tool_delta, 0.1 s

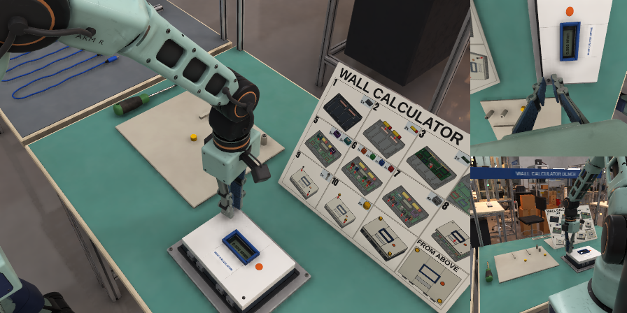R -8 716 542, 0 100 0, -61 0 -79, 17. Base. Camera 790, 0 73 68, 100 0 0

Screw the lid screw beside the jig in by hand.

R500500500500500479500 B500500500
